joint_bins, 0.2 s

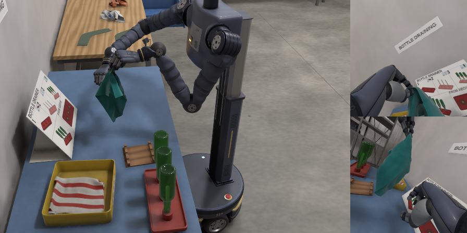R joints 46 48 -64 94 109 -24 -42, 562 -96 199, 15 49 -86, 56 67 49, 20, tips 16 23 124, 15 71 125, 6 44 73, -10 40 65, -21 39 59. L joints 20 -5 -22 132 163 77 -161, 548 76 404, 64 -14 -76, -77 -5 -64, 0, tips 14 -40 125, 16 -53 126, 6 -45 63, -10 -43 56, -22 -42 51. Torso joints 820. Base. Camera 781 1496 1163, -29 -76 -58, -94 34 2

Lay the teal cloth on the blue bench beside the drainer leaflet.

128 128 128 128 128 128 127 52 127 128 129 129 127 129 128 128 128 128 128 129 128 128 128 128 128 128 128 128 128 128 0 128 128 128 128 128 128 128 128 128 128 128 128 128 128 128 128 128 128 128
